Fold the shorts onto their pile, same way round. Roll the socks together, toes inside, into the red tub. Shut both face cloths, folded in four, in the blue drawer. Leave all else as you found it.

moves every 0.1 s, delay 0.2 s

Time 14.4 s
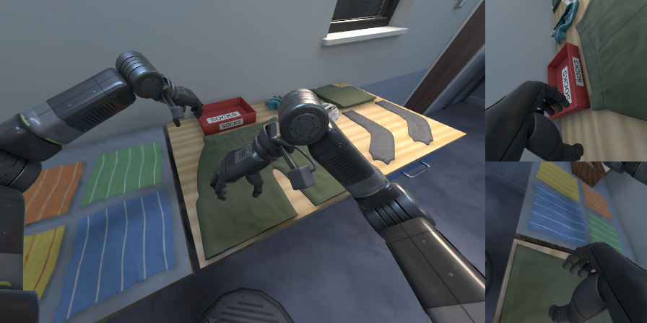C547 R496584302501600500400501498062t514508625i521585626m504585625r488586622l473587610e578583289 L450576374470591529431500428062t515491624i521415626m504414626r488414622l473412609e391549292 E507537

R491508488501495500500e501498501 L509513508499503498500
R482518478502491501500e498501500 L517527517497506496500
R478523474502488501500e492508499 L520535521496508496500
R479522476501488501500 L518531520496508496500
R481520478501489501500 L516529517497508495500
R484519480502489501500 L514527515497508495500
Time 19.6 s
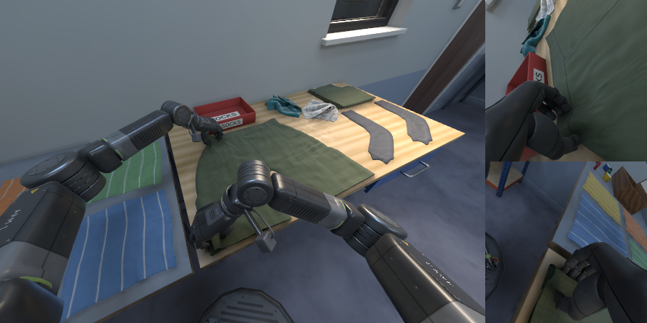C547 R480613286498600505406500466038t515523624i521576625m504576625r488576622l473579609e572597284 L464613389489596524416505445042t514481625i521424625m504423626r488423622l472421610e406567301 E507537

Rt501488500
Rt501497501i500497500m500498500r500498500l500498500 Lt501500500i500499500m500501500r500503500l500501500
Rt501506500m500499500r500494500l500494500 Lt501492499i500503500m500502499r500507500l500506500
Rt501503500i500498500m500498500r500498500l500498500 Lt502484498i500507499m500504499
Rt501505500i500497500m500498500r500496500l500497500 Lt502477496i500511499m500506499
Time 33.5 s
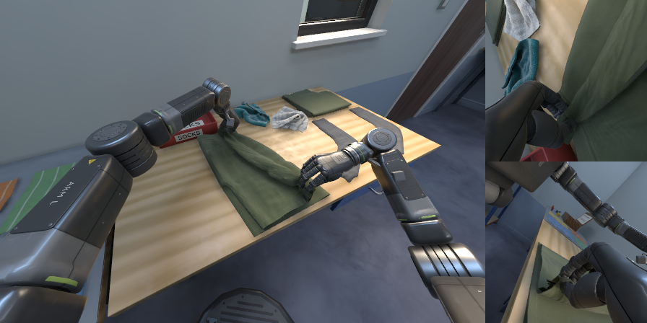C547 R548605319449585487420447470000t513548621i522557626m503557626r488551623l472551609e601599265 L477607395452586517421467448000t518455622i521439626m504442625r488447621l472445610e438556311 E507537

hold
hold
Rt506526485i497479491m502489495r500500499l500502500 Lt502473485i499523491m500509496r500499500l500499500
Rt504508496i498493496m501500498r499508500l498511502 Lt500490495i499509496m500498498r499490501l499491501
Rt502480503i499514500m501516500r500519500l498521502 Lt498518502i499490499m500486500r499478501l499481501
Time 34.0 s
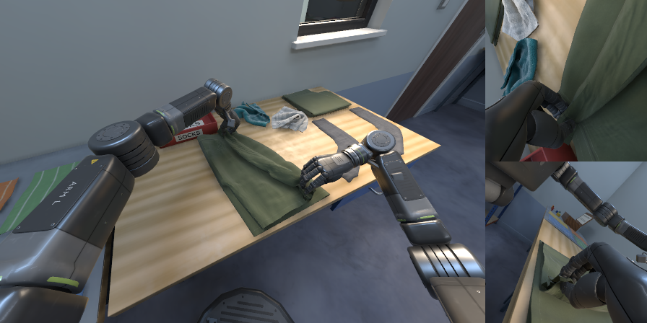C547 R549606320449585487420447470000t513548621i522556626m503557626r488551623l472551609e601600265 L477607395452586517422466448000t518455622i521439626m504442625r488447621l472445610e438556312 E507537

Rt501466504i497523500m500521500r500523500l501528500 Lt496531503i498481499m500480500r500475500l500479500
Rt502462504i498524500m501520500r501522499 Lt497535503i499480500m500480501l501481499
Rt500477501i499515500 Lt499522501i500487500m500488500r501491499
Rt500493499i500505499m500504499r500507499l501504499 Lt500507500i500496500m500496500l501494499
hold
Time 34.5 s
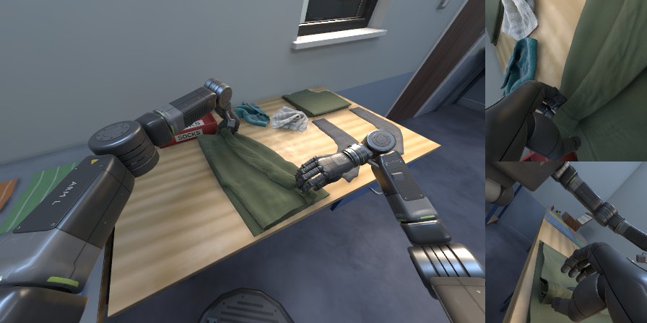C547 R549606320449585487420447470048t515515625i521578626m504579626r488577622l472580610e601600265 L477607395451586517422466448049t515485625i521421625m504421625r487421622l472421610e438556311 E507537

Ri500499500 Lt500498500i500501500
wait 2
L500499499
hold
R500498499 L500498499
L500498499
R500497500 L501498499
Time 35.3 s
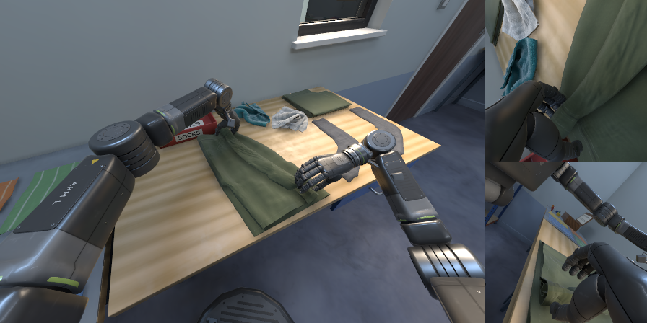C547 R549606320449585487420447470052t515513624i521580625m504580625r487581621l472583609e601600265 L477607395451586517422466448052t515487624i521419625m504419625r488419622l473417609e438556311 E507537

L501498499
R500498500e504495501
R501498500e506493501 L500497500
R502497500500500500500e506493501 L500497500
Re504495501 L501497500
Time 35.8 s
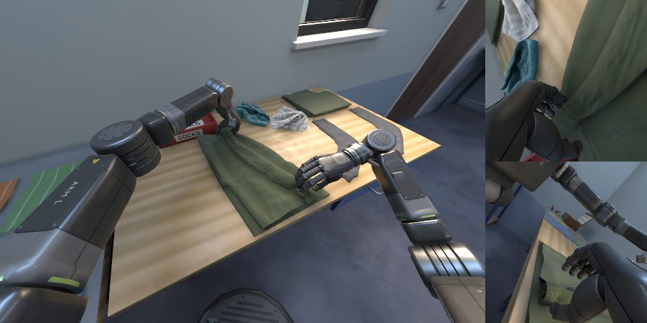C547 R549606320449585487420447470052t515513624i521580625m504580625r487581621l472583609e602599265 L478607395452586517422466448052t515487624i521419625m504419625r488419622l473417609e439556312 E507537

R501498500 L501497499
R502497500t500496500i500505500m500504500r500504500l500505500 L503496500500500499500t500505500i500496500m500496500r500495500l500495500
R505495502501500499500t500495500m500505500r500505500l501503500 L506494501502500496500i500495500m500495500l500497500
R509493504501500498500l500503500 L510493502504499494500
R513491506501500497500i500502500l500502500 L513490503505498494500l500498500
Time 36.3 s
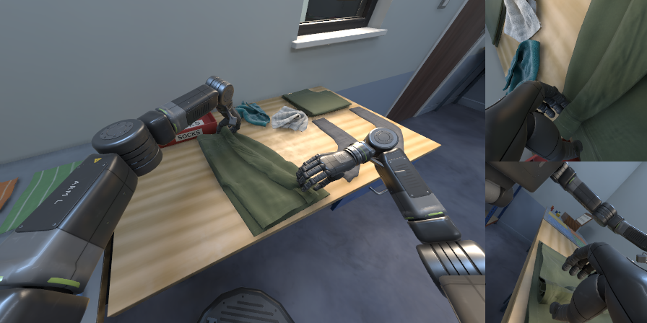C547 R551605320449585487420447470056t515511624i521582625m504582625r487583621l472586610e605596265 L479606396452586517421467448056t515489624i521417625m504418625r488417622l472414609e441555312 E507537

R516490506501500496500t500499501e507482507 L515488503505498493500l500498500
R517489507501500496500e509478506 L514486503505499493500
R516488507501501496500 L509486500504498493500
R512486506501503495500l500501499 L504485497503496494500
R509484506501504493500 L500483495503494494500
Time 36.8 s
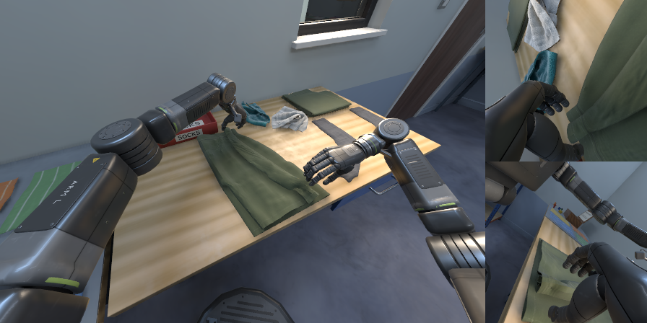C547 R558601324453588488418452470063t515508624i521585625m504585625r487586621l472589609e607589267 L486601398461589523420479444062t515491624i521414625m504415625r488414622l472412609e440555312 E507537

R507482506501505491500l500500499 L500481494502494493500
R506480507501505491500l500499500 L501480493502494493500e488491499
R506478508501506492500 L502479492502494494500
R505476508500506492500 L502477491502494494500
R504474508500506492500 L503476490502493494500
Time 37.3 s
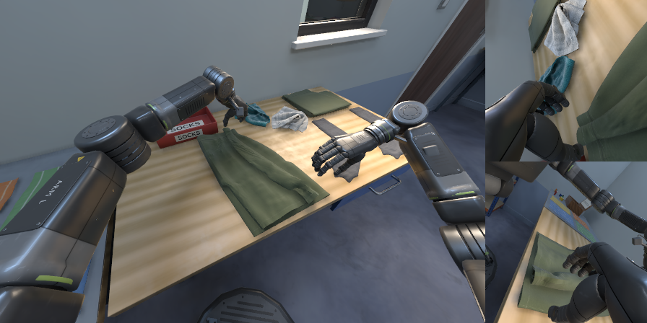C547 R563594328464593492411463475063t515508625i521585625m504585625r487586621l472588609e609582270 L488593396470592524424491436062t515492624i521414625m504415625r488414622l473412609e434552311 E507537

R501477507501504493500 L501478491502494494500
R500487503501502496500 L501488494
L499495498
hold
hold
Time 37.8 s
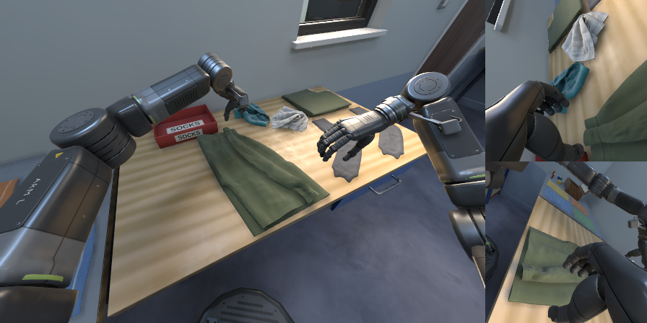C547 R566583332474597496405474482063t515508625i521585625m504585625r487586621l472588609e609575273 L490583393476594524430500429062t515492624i521414625m504415625r488414622l473412609e429548310 E507537

hold
L499499498
R498498499
R497498499
hold
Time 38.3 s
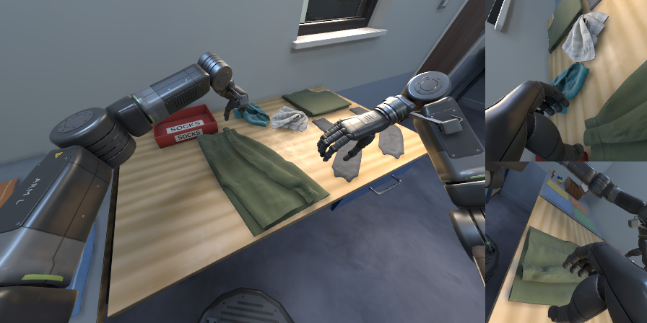C547 R566583332474597496405474482063t515508625i521585625m504585625r487586621l472588609e609575273 L490583392476594524430500429062t515492624i521414625m504415625r488414622l473412609e428548310 E507537

hold
R499499499
hold
R498499499500500499500t500498500i500503500m500503501r500503500l500503500 Lt500502500i500499500m500499500r500498500l500499500
R485499498501498495500t500492500i500508500m500509501r500509500l500507498 L498500496502502497500t500507500i500493500m500493500r500493500l500496499
R469499497503496490500t500487500i500513500m500514500r500514500l500511496e493492509 L497503492504504493500t500512500i500488500m500488500r500488500l500492497
R458500497505494486500t500483498i500516499m500517499r500516500l500509496e491485512 L495506489505506490500t500516499i500485500m500484500r500484500l500488495
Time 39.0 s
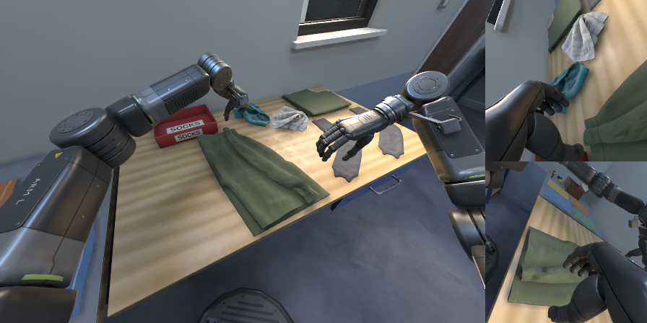C547 R565583332475597495405475482065t515507625i521587626m504587625r487587621l472590609e609575273 L490583392476594524429500429063t515492624i521414625m504414625r488413622l472411609e428548310 E507537

R458501497506493485500t500487498i500512499m500513500r500510500l500507497e488485515 L495506488505507489500t500515499i500489500m500485500r500485500l500488494
R462503496505493486500i500507499m500507500r500507500l499507496 L497506489505507489500l499491496
R465505497505493486500 L498508491505506490500i500496499
R469505497505494486500 L498507492506506490500
R471505497505494486500l500503498 L497507492506507489500
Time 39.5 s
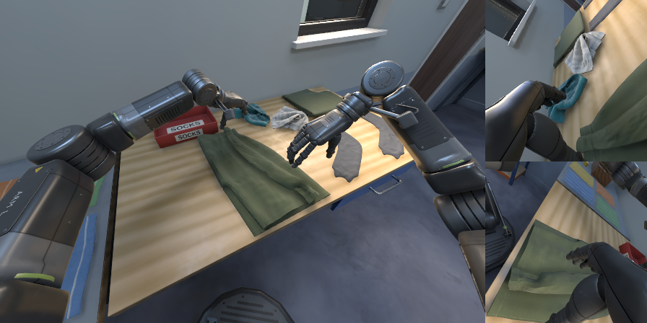C547 R547585331499600502404500470096t515488623i521605624m504606626r487606622l472601604e604570280 L490587388495594534424519438096t515512623i521397625m504394625r488393622l472397603e416555307 E507537

R476506497505493486500e482487513 L497509493505507489500
R479507497505493486500e485482512 L498509494505507490500
R485508498505493486500e487483510 L499510495505506490500
R490509498505494487500e488486508 L499510497505506490500
R496510498504496491500e495489504 L500510498504504493500
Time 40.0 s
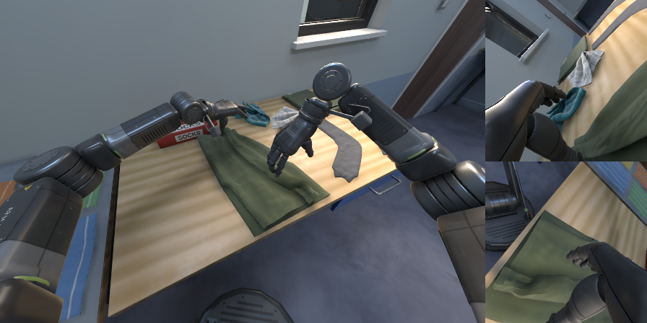C547 R535589330524596512412527461096t515488623i521606624m504606626r487607622l473601604e595564287 L489591385517589543423539450096t515512623i521394624m504394625r488393622l471395602e406564301 E507537

R499513498502498496500e500495500 L501511499
R502517499 L502513499
R502520500 L503514500500500500500
R502522500 L503516500
R502521500 L503514500
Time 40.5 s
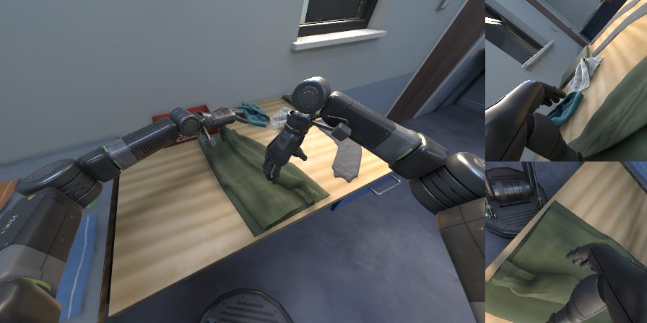C547 R534596331534593518418538458096t515488623i521606624m504606626r487607622l473601604e593560289 L490598385526585545424547455096t515512623i521394624m504394625r488393622l471395602e403570299 E507537

R502516500 L503511500
R503511499 L504507500
R505505500 L505503501
R507501502 L506500501
R509499504 L508499502
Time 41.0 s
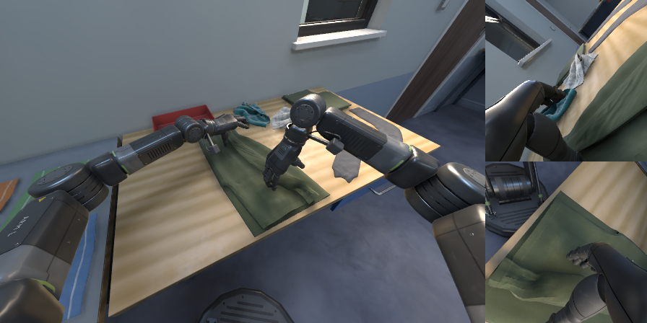C547 R535605331533593518418538457096t515488623i521606624m504606626r487607622l473601604e594566288 L491604386526585545424547455096t515512623i521394624m504394625r488393622l471395602e405574299 E507537

R512499505 L510499503
R514499506 L511499504
R515499506 L512498504
R515499505 L511498504
R514498505 L510498504
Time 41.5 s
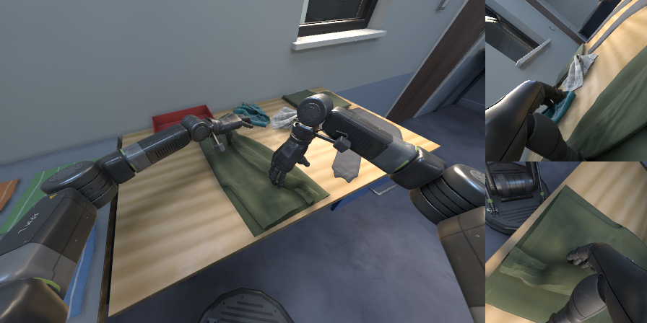C547 R540605334533593517418538457096t515488623i521606624m504606626r487607622l473601604e595566286 L496605388526585545424547455096t515512623i521394624m504394625r488393622l471395602e409574301 E507537

R512497505 L510497503
R510496504 L509495502
R509494503 L508493502
R508492502 L506491502e506494505
R507490502 L507490502e507493505
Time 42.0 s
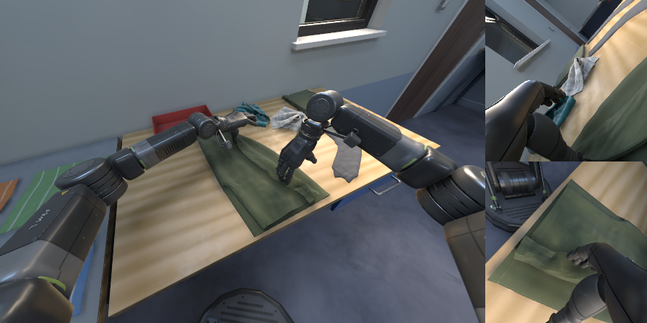C547 R546605337533593518418537457096t515488623i521606624m504606626r487607622l473601604e597565285 L501604390526585545424547455096t515512623i521394624m504394625r488393622l471395602e414574303 E507537

R507490503 L507490502
R508490503 L508491502
R509493503 L507493502
R510495504 L509494503
R511496504 L510495504
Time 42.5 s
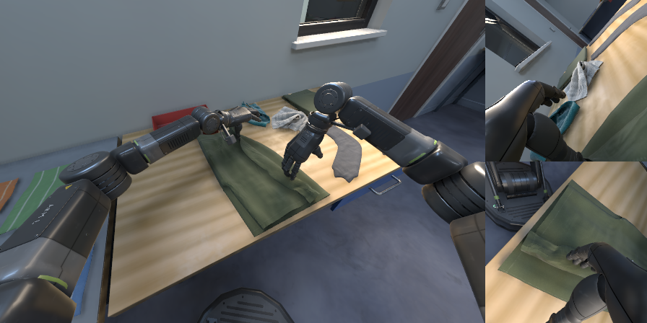C547 R550600339533593518418538458096t515488623i521606624m504606626r487607622l473601604e598563285 L504600392526585545424547455096t515512623i521394624m504394625r488393622l471395602e417571305 E507537

R512497505 L511496504
R513497505 L512497504
R514497506 L512497504
R514497506e502494500 L513497504
R514497506 L513497505
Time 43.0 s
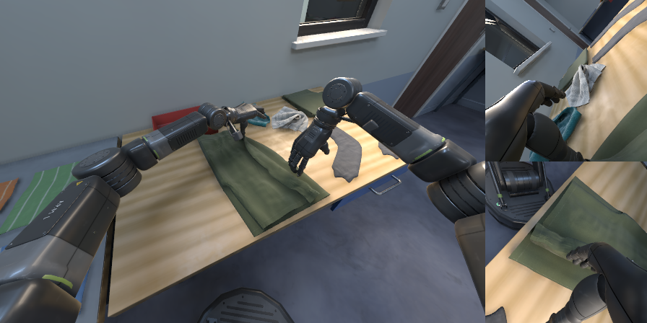C547 R557599342533593518418537457096t515488623i521606624m504606626r487607622l473601604e599561284 L510598395526585545424547455096t515512623i521394624m504394625r488393622l471395602e424570307 E507537

R514498506 L513498505
R514498505 L513497505
R513497505 L512496504
R513496505 L512496504
R512496505 L512497505
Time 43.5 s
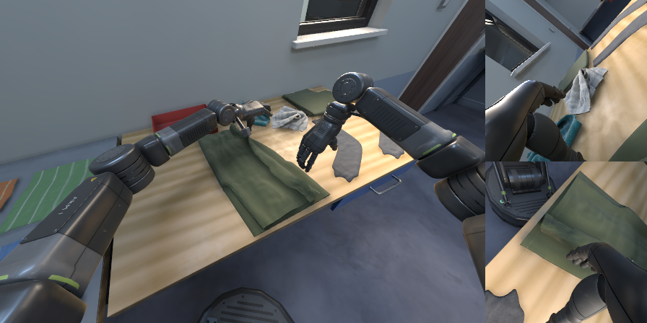C547 R564598345533593517418537457096t515488623i521606624m504606626r487607622l473601604e600559284 L516597398526585545424547455096t515512623i521394624m504394625r488393622l471395602e431569309 E507537

R512497505 L513497505
R511497505 L512497505
R507497503 L508497503
hold
hold
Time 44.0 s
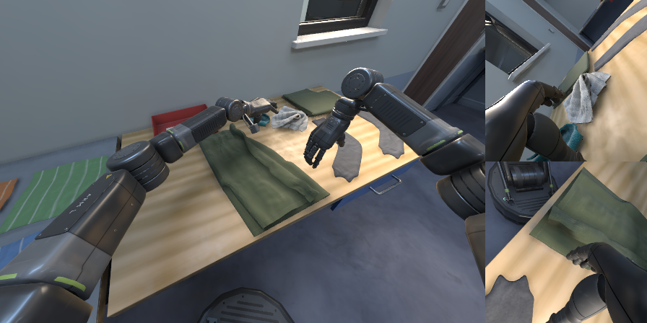C547 R570597348533593518418537457096t515488623i521606624m504606626r487607622l473601604e600558284 L523596401526585545424547455096t515512623i521394624m504394625r488393622l471395602e440568310 E507537

R499499498
hold
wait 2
L498498498
hold
hold
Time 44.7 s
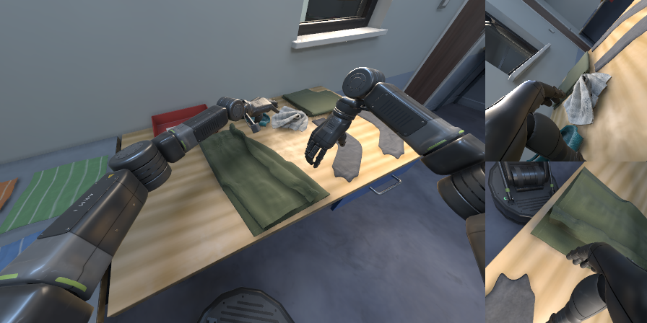C547 R570597348533593518418538457096t515488623i521606624m504606626r487607622l473601604e600558284 L523596401526585545424547455096t515512623i521394624m504394625r488393622l471395602e441568310 E507537

hold
R483493485500500499500 L490493487e481495499
R467488472 L480489476499500501500
R460487465501500498500 L474488471
R463490466501500498500 L476492472499500502500
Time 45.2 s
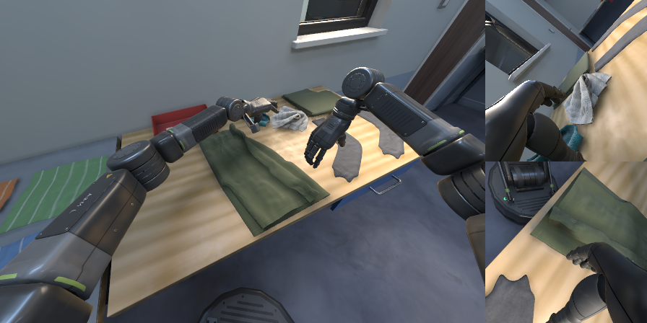C547 R568596346533593517418538458096t515488623i521606624m504606626r487607622l473601604e601558283 L522596399526585545424547455096t515512623i521394624m504394625r488393622l471395602e437567310 E507537

R469493470 L480495475
R474496474500500499500 L484496479499500502500
R480498478501500499500e500499501 L488498482498501502500
R484499481501500499500 L491499484
R491502485 L494502486
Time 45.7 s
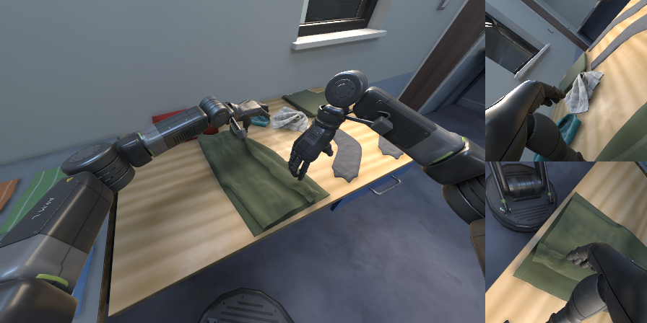C547 R551592331536591519419541458096t515488623i521606624m504606626r487607622l473601604e603559283 L511592387523586545423544454096t515512623i521394624m504394625r488393622l471395602e420566307 E507537

R495506488 L496507487
R498513489 L497514488e494505496
R498518490 L498519489
R499521491 L499521491
R499521492 L499521492
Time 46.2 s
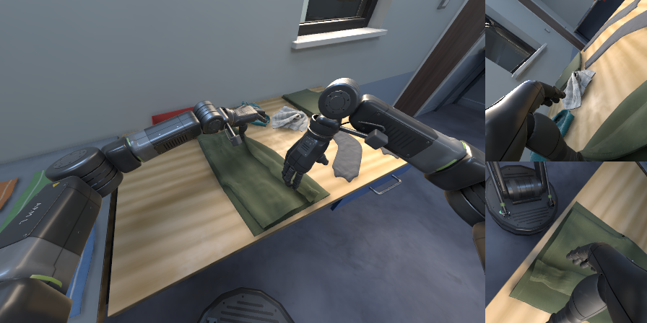C547 R547595323537591520420542458096t515488623i521606624m504606626r487607622l473601604e604560281 L508595380523587543422543454096t515512623i521394624m504394625r488393622l471395602e413568304 E507537

R499517494 L499517494
R500510495 L500510496
R502505498 L502505498
R504501501 L504501500
R508499503 L507499502
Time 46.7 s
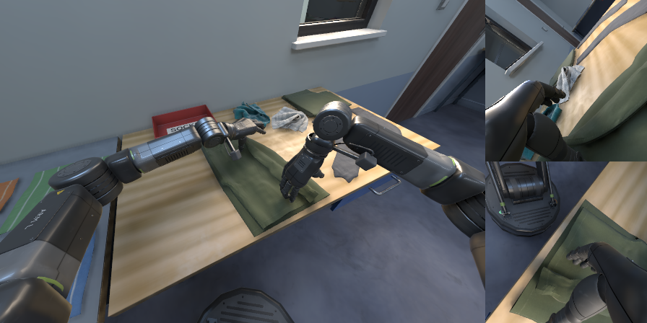C547 R546605320537591520419542458096t515488623i521606624m504606626r487607622l473601604e606566279 L507605377523587543422543455096t515512623i521394624m504394625r488393622l471395602e412573302 E507537

R511499504 L510498504
R514499506 L513499505
R515499507 L514499506
R516498507 L515499506
R517499507 L515498506
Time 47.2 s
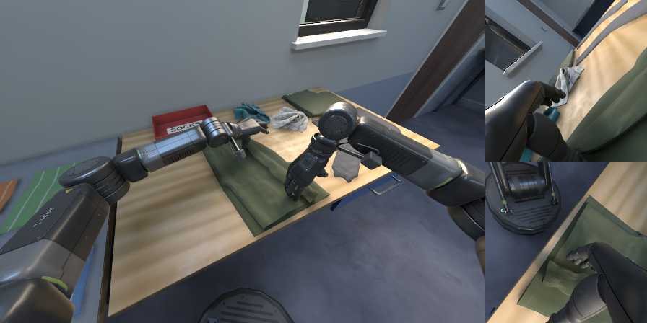C547 R551605322537591520419542458096t515488623i521606624m504606626r487607622l473601604e608566278 L511605379523587543422543454096t515512623i521394624m504394625r488393622l471395602e416574304 E507537

R516499506 L515498506
R515499506 L514498505
R514498506 L513499505
R513498505 L511499504
R512499505 L510499504
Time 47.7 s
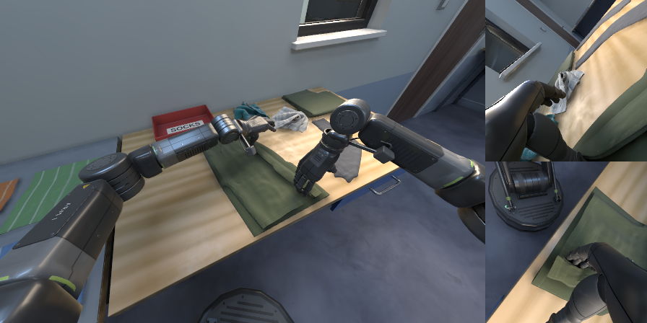C547 R559605326537591520419542458096t515488623i521606624m504606626r487607622l473601604e610565276 L519605383523587543422543455096t515512623i521394624m504394625r488393622l471395602e424573307 E507537

R511499505 L510499504
R511499505 L510499504
R511499504 L510499504
R512499505 L510499504
R512499505 L511498504
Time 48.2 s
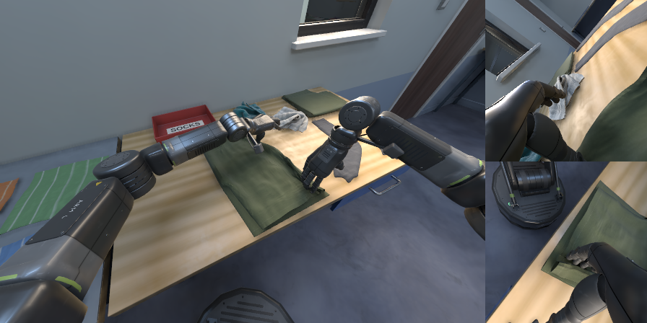C547 R565605329537591520419542458096t515488623i521606624m504607625r487607622l473601604e611565274 L525605385523587543422543455096t515512623i521394624m504394625r488393622l471395602e431573308 E507537

R511499505 L510498504
R511498505 L510498504
R511498505 L510499504
R512499505 L511499504
R512499505 L510499504
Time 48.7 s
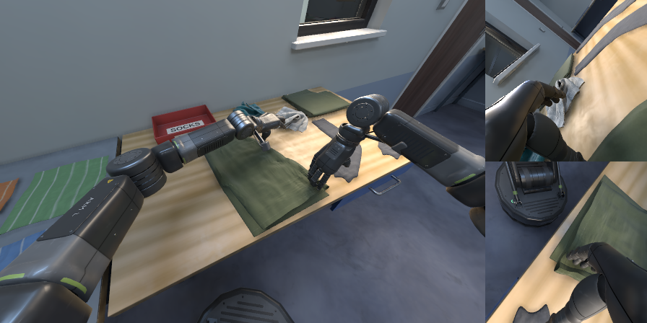C547 R571605332537591520419542458096t515488623i521606624m504606625r487607622l473601604e612565273 L530605388522587543422543455096t515512623i521394624m504394625r488393622l471395602e438572309 E507537

R512499505 L510499504
R511499505 L510499504
R511499505e500495501 L510499504
R511499505 L510498504
R510498504 L509497504
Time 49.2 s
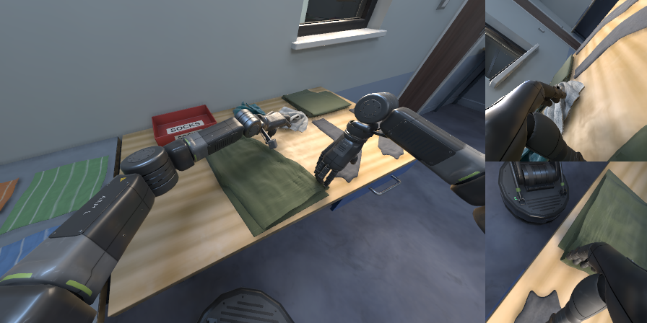C547 R578605335537591520419542458096t515488623i521606624m504606625r487607622l473601604e613564273 L536606391523587543422543454096t515512623i521394624m504394625r488393622l471395602e446571310 E507537

R510494504500500499500 L509493503
R509487504 L508487503
R508479503 L507479502
R505475502 L506475501e510484502
R503481501 L503481500
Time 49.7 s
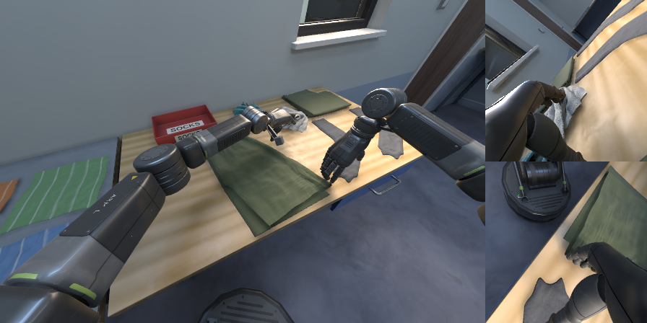C547 R584603338537591519420542458096t515488623i521606624m504607625r487607622l473601604e613562273 L541603393523587543422543455096t515512623i521394624m504394625r488393622l471395602e453569310 E507537

R500491500
L499499499
hold
hold
R494496496501507502500t500505502i500490502m500495500r500495500l499494503 L489496489498498500500t500490501i500505501m500506500r500506500l501504502
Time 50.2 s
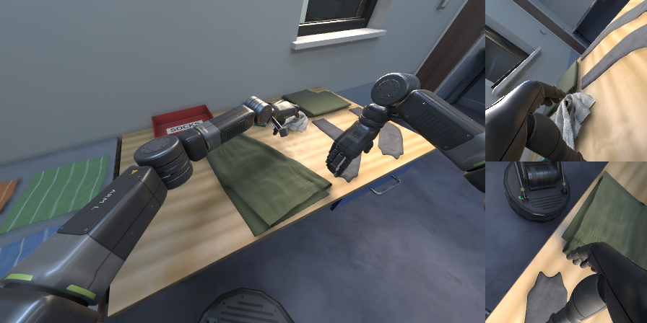C547 R585596339537591519420542458096t515488623i521606624m504606625r487607622l473601604e612559274 L543597394522587543422543455096t515512623i521394624m504394625r488393622l471395602e455565310 E507537

R489495493501515504500t500511502i500485502m500489500r500489500l500490505 L479494480496496501500t500485501i500511501m500511500r500511500l501508504
R487494492501518505500t500512501i500485501m500488500r500488500l500495503 L472493476494495501500t500485501i500512501m500512500r500512500l501508504
R487494492501518505500t500512501i500491500m500488500r500489500l500496502 L473494475494495500500t500495500i500512500m500512500r500511500
R488494492501518505500t500508500i500498500m500495500r500495500 L475494476494495500500t500496500i500505500m500505500r500505500l500505502
R487494492501518505500i500499500m500495500r500495500 L475495475494495500500i500504500m500505500r500505500l500506503
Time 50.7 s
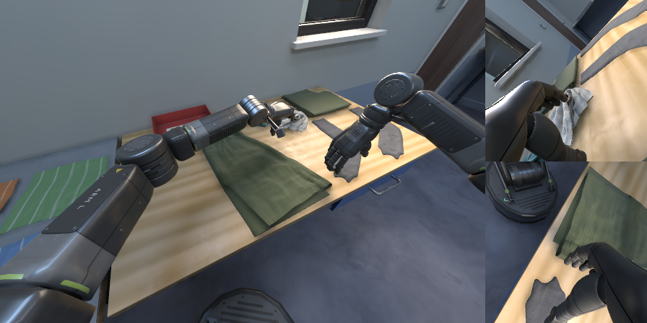C547 R582595337536592514412539472084t515496624i521592626m504597625r487597622l473593608e614559272 L537596388520590540424540449080t515499624i521405625m504403625r488403622l472402605e444564311 E507537

R488494492502518505500t500502498 L475494476494495501500t500494500i500501500m500500499r500503500
R487494492502518505500t500502501i500494500m500495500e508500491 L474494476494496501500t500489500i500504500m500502500
R488494492501518505500t500499500i500500499m500499500e508499491 L475494476494496501500t500498500i500501500
R487494492501518505500t500506500i500499500m500498500 L475494476494495500500t500503500m500502500e475495495
R488494492501518505500t501517498i500495500m500496499 L475494476494495500500m500501500e475493494
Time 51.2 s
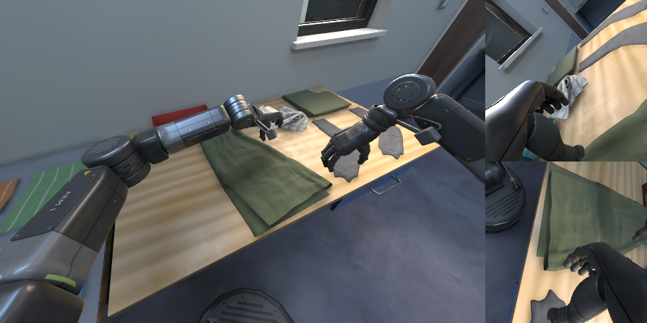C547 R576593333531595506405531503068t515505625i521588626m504588625r487589622l472591609e618561267 L524593376516593533428534439066t515492624i521412625m504410625r488411622l473409609e428564310 E507537

R488494492501518505500t500497499i500501500m500501500 L474494476494495501500
R488494492501518505500t500498500i500501500m500501500 L474495476494496501500
R487494492502518505500t499490500i500504500m500503500 L475494477494496500500
R488495492502518505500 L475494477494495500500
R488495492501517505500m500501500 L475494477494495501500
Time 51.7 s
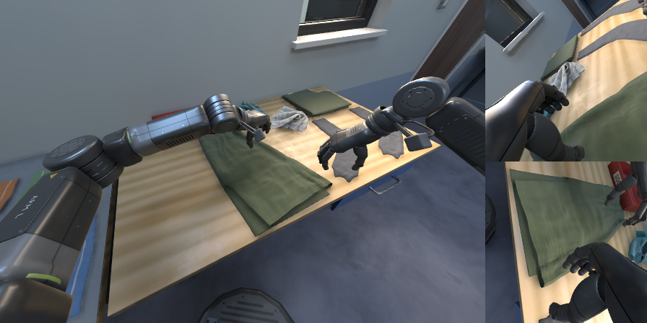C547 R570590329523597499409522534063t515509625i521586626m504587625r487589622l472591609e622561263 L511591363513596524434527430067t515494624i521412625m504412625r488411622l473410609e415561306 E507537

R488494492501518505500t500499500 L475494477494496501500
R488494491501518505500 L475494476494496501500
R488494491501518505500 L475495476494495501500
R488494491501518505500 L474494476494495501500
R488494492502518505500 L474494477494495500500
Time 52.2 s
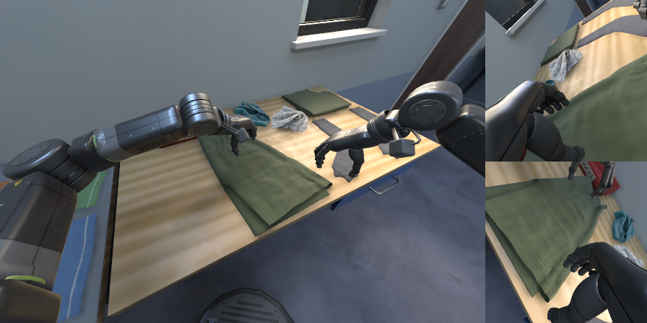C547 R563588324513599495424513564068t515505625i521588626m504588625r487589622l472591609e625561258 L497588350511598515440518422068t515494624i521412625m504412625r488411622l473410609e402559300 E507537

R488495492501518505500 L475494477495496500500e480492486
R488495491501518505500 L475495477494495501500
R488495491501518505500 L475494476494495501500
R489495491501518505500 L475495476494495501500
R489494491501518505500 L475495477494496500500
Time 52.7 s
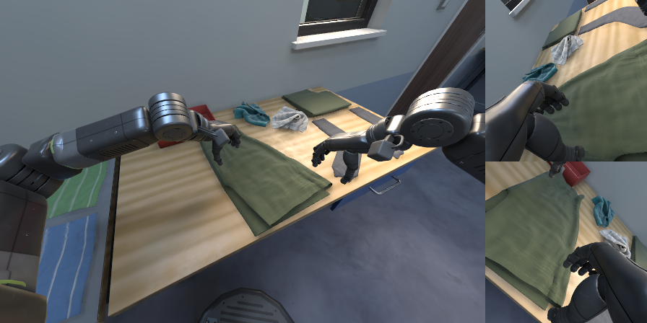C547 R557586321503600495445506583068t515505625i521588626m504588625r487589622l472591609e626561256 L486586340509599507447511416068t515494624i521412625m504412625r488411622l473410609e393557294 E507537

R488494491502518505500e500496501 L475494477494496500500
R489495492502517505500 L476495478495496501500
R493496495501511503500 L485496485497497501500
R497498497
hold
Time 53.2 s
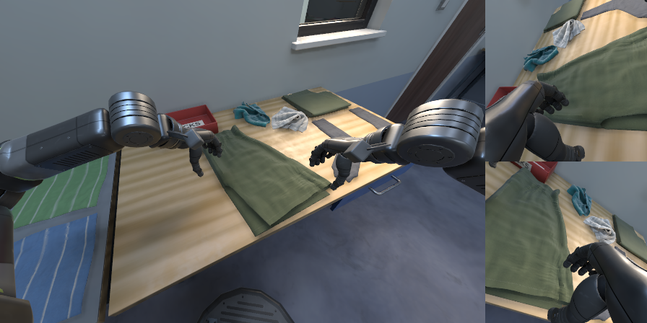C547 R552584317493600498474500597068t515505625i521588626m504588625r487589622l472591609e627560256 L473584328508600498454502411068t515494624i521412625m504412625r488411622l473410609e383555285 E507537

hold
hold
hold
R500499499
hold
hold
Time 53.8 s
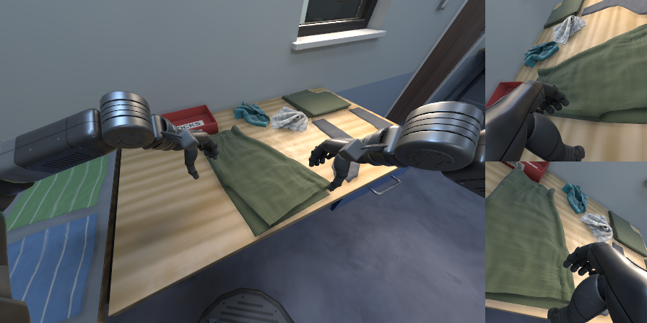C547 R551584317492600499477500597068t515505625i521588626m504588625r487589622l472591609e626560257 L472584326508600496455500411068t515494624i521412625m504412625r488411622l473410609e383554284 E507537

R501499499 B501497503
B504490512
B509479525
B514468539
R504501500 B518459550
B522451559
